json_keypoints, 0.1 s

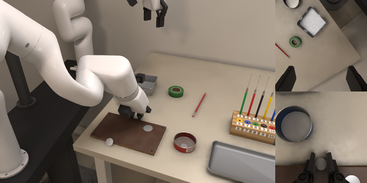R 463 -125 34, 6 46 -89, 99 -14 0, 21. L 463 164 270, 0 -1 -100, -66 75 -1, 89. Camera 635 -772 566, -21 81 -55, 97 24 -1
{"right": {"points": [455.1, -180.6, 140.2, 442.5, -122.6, 33.8, 483.1, -128.4, 33.8]}, "left": {"points": [462.9, 165.7, 389.5, 426.9, 205.2, 269.0, 498.7, 123.2, 270.0]}}

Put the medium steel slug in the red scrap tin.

{"right": {"points": [455.3, -177.5, 164.1, 445.7, -119.9, 57.8, 480.4, -124.8, 57.8]}, "left": {"points": [463.0, 165.7, 389.7, 427.0, 205.2, 269.2, 498.8, 123.2, 270.2]}}
